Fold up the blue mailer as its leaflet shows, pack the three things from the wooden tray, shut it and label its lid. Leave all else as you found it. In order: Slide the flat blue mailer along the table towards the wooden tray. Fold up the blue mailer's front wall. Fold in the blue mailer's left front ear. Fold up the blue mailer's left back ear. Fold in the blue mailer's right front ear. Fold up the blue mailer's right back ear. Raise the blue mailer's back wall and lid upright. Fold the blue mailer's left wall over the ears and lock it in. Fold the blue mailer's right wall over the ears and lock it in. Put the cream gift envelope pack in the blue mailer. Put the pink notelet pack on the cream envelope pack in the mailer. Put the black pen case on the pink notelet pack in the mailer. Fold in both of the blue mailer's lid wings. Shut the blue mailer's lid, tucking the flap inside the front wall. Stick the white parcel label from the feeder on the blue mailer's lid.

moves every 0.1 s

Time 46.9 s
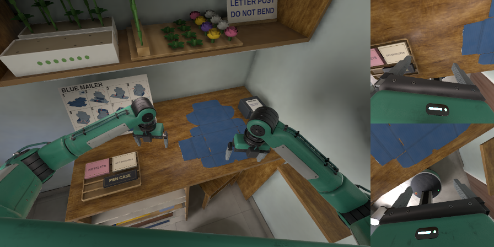C550 R556647331501600499600499493110e623627274 L463658354500600500600500493110e386616303

B510511498
hold
hold
hold
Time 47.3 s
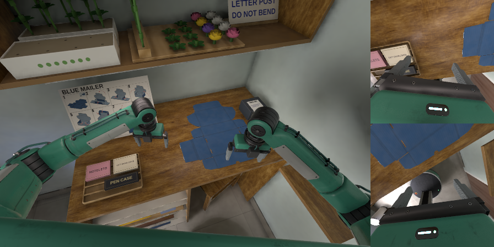C549 R556647331500600499600500493110e621627276 L462658354500600500600500493110e384616306

hold
hold
hold
hold
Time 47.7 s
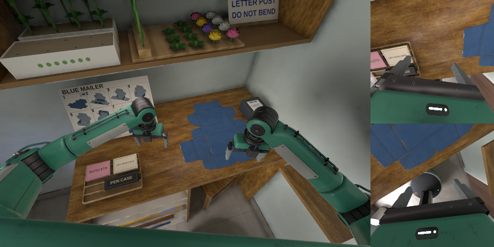C550 R556647331500600499600500493110e621627276 L462658354500600500600500493110e384616305

hold
R504504509502498500497e506492505 L517501495500506500490
R506508521503496500493e512483509 L534505493500512500478
R509511528503495501500e514477512 L545507493500516500500
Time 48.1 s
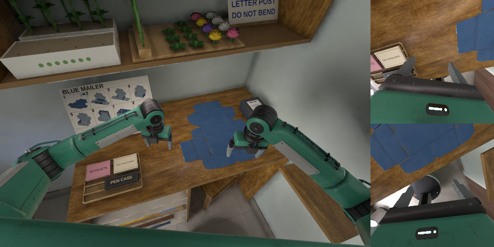C549 R557650338500600502600500496103e624624278 L472660353500600500598500481088e390617309

R510513531504495501497e510482510 L550507492500518500487
R510513532505495501500e503491508 L551507490500519500500
R509512531505495501496 L551506489500519500487
R509512531505495500500 L550506489501518499500
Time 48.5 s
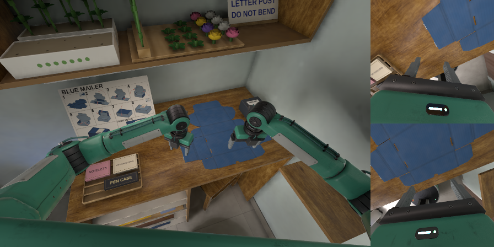C550 R561655350499600507600501503096e626618281 L492662349499600500590501457062e406620315

R508512532505495500496 L550507490501518499487
R508513532505494501500 L550508490500519500500
R509513533505494501497 L551507490500519500488
R509512532505495500500 L551507490500518499500
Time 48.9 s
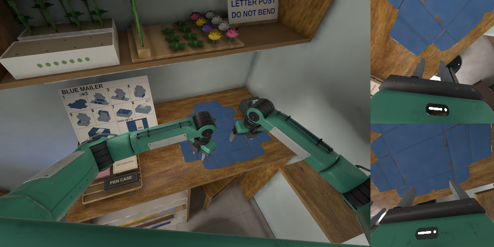C550 R565661365497599514599501512089e624618284 L514666346499600500575501433037e426621320

R508512532505495500496 L551507490500519499487
R507512532505495500500 L550507490500519499500e547492505
R508512531505495500497 L549506490500518499487
R508514530505495500500 L549507490500518499500
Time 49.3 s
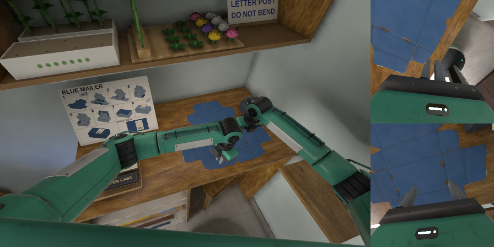C550 R570669381495598521598501521082e620618289 L540671341500600499550500413011e446618321

R507517528504495501500 L549508490501518500489
R505522522504496500500 L547514492501518500500
R502527514503497500500 L540521494500515499500
R500526506 L522527497500509499500
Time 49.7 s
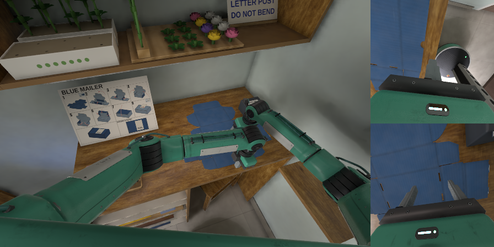C550 R572678390493597525597500526082e614620292 L557677339499600500529500404000e467616318

R498521501501500500497 L505528501
R498511499501500500497 L497517502
L498504500
hold
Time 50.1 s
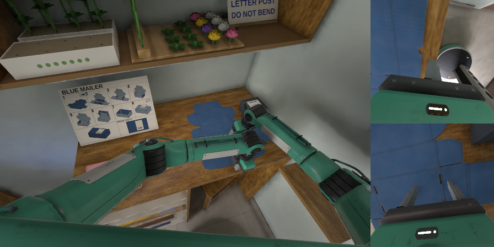C550 R573684390493596525596500526079e613622291 L559685339500600500526500403000e470618315

hold
R499499499
hold
L498499499
hold
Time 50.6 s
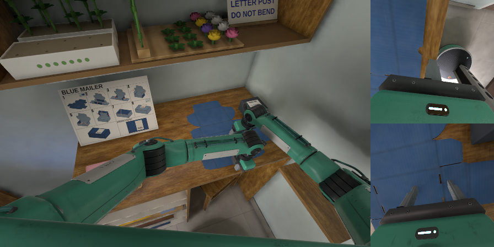C550 R572684390493596525596500526079e613622291 L559685339500600500526500403000e470618315

hold
hold
R499498498
R498497498 L498498498
hold
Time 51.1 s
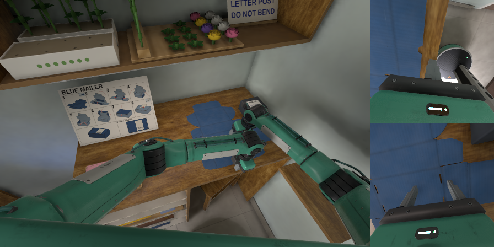C550 R572684390493596526596500526079e613622291 L559685339500600500526500403000e470618315

hold
hold
R502504504 L499496501
R504509507 L499493503
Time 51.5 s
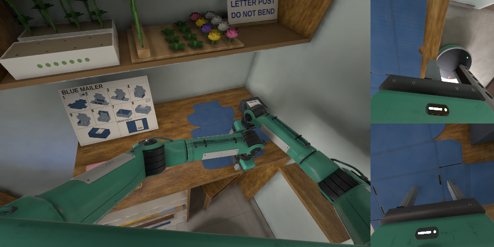C549 R573685391493596525596500526079e612622292 L559684339500600500526500403000e470618316

R502510505 L499492505
R499508501 L498493504
R494505498 L493495501
R488503496 L488497498
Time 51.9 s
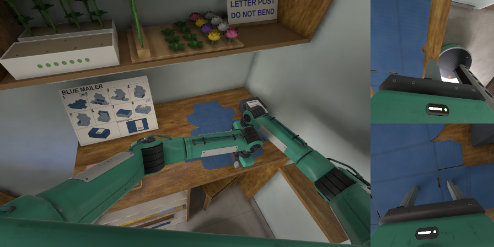C549 R573688393493596526597500526079e610622293 L558682341500600500526500403000e468617317

R482503494 L483499497e484502506
R479503495499500500500 L481499496e482502506
R478503495 L480499496
R477503494 L481499495
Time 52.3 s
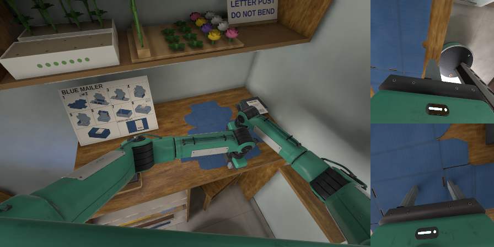C549 R565687391493597525597500526079e608624294 L550681339500600500526500404000e460618319

R479503494e492502504 L481499495
R479503494 L481499496
R478503494 L480500496
R478503494 L481500496
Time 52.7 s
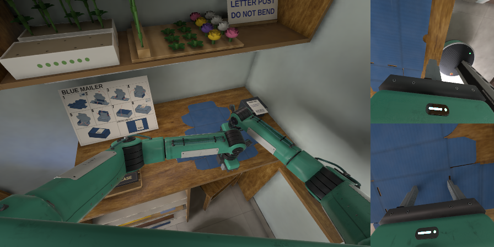C549 R558688390493597525597500526079e605625295 L542682338500600500526500403000e451620320

R479503494 L481499496
R479503494 L481499496
R478503495 L481499495
R478503495 L481499496
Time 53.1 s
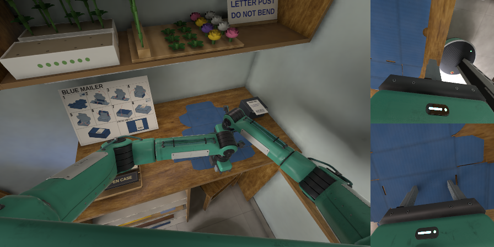C549 R549688388493597525597500526079e602626296 L534681336500600500526500403000e443621320

R479503494 L480499496
R479503494 L480499496
R478503494 L481500496
R479503494 L481500496
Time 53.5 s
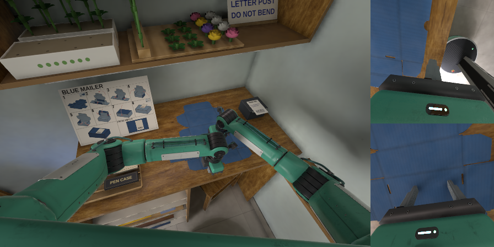C549 R541688386493597525597500526079e598628296 L526682335500600500526500403000e435622320

R481502495 L483500496e484498501
R484502496 L486499496
R490502497 L492499498
hold
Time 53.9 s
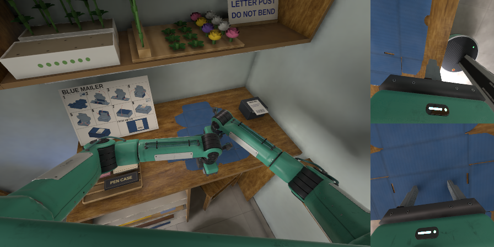C549 R536688385493597525596500526079e595629297 L521681334500600500526500404000e430622320

hold
hold
L499499499
hold
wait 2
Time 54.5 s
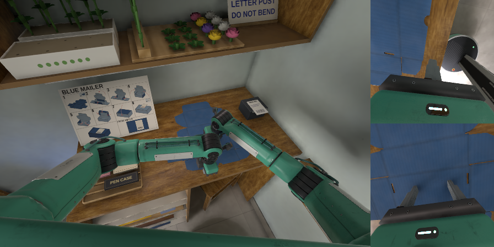C549 R536688385493597525596500526079e595629297 L521681334500600500526500403000e430622320

R500498501500502500500 L502503501
R503495504500504500500 L506506503500501500500
R511494506 L507507503500502500500
R518496505 L507506503
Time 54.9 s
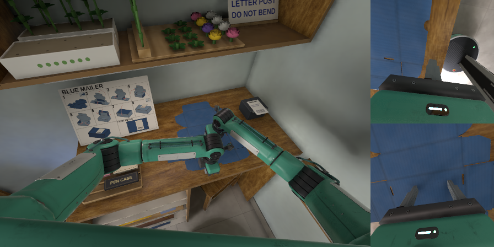C550 R539686387494597525597500523079e596628297 L524684335500600500525500403000e432622319

R514501502 L507507503500501500500
R507506500 L507507503500502500500
R502510500 L503508503
R500512500 L499509504
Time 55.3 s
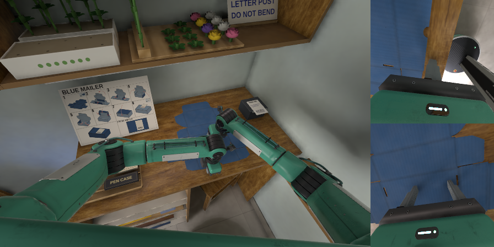C549 R542688388494596526597500523079e597628297 L526688337499600500523500403000e436623320

R500513499 L498506509
L497502514
L497500511
hold
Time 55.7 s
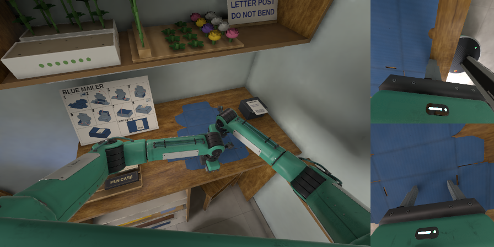C549 R542688389494596526597500523079e597628298 L525689341500600499523499403000e436623320

R500513499 L499500504
hold
hold
L499497503
L499494503501500499500
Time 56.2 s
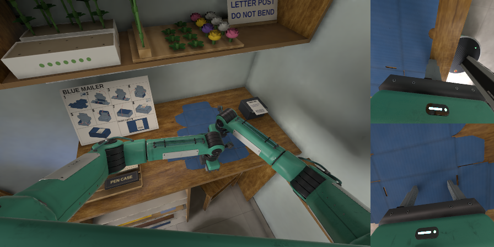C549 R542688389494596526597500523079e597628298 L525689341500600499523499403000e436622321

L499491504503500493500
L499488504504500487500
L499484506504500484500
L498481507504500485500
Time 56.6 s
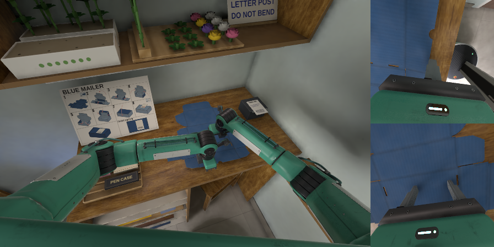C549 R542688389494596526597500522079e597628298 L525684342515599503523500403000e427623319

L497480509503500490500
L497481511502500495500
L497482517501500497500
L496484521500499498500
